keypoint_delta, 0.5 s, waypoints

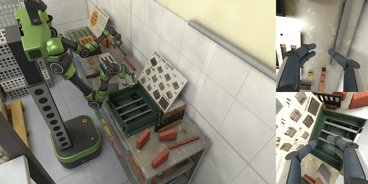R -38 944 1027, 49 87 -2, -53 29 -80, 27, tips 0 -22 145, 12 22 147, -12 22 147. L -216 1167 1843, -7 99 10, 86 1 51, 32, tips 0 25 145, 12 -24 147, -12 -24 147. Base. Camera 1247, 1 71 70, 100 -1 0

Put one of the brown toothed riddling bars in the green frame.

R496496509498501494502499502t500501500i500501499m500501499 L496502507504500500496500496t500499500i500499499m500500499 B499538502
